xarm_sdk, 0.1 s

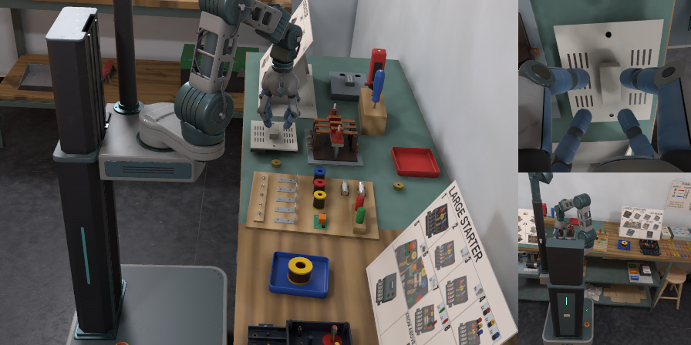R 381 109 86, 0 0 -100, -64 77 0, 54, tips 0 -37 157, 37 0 157, 0 37 157, -37 0 157. Base. Camera 216 -1570 1017, 6 83 -55, 100 -3 6
arm.set_servo_cartesian([380.8, 108.8, 86.5, 179.9, -0.2, -139.9])
arm.set_gripper_position(288)
arm.move_thumb(0.0, -36.6, 157.1)
arm.move_index(36.8, 0.0, 157.1)
arm.move_middle(0.0, 36.8, 157.4)
arm.move_ring(-36.6, 0.0, 157.0)
base.move(0.0, 0.0, 0.0)

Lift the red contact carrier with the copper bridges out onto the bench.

arm.set_servo_cartesian([426.7, 104.2, 118.4, 179.9, -0.2, -150.4])
arm.set_gripper_position(295)
arm.move_thumb(0.0, -36.8, 157.2)
arm.move_index(36.8, 0.0, 157.0)
arm.move_middle(0.0, 37.3, 157.6)
arm.move_ring(-36.4, 0.0, 156.9)
base.move(0.1, 0.0, 0.0)
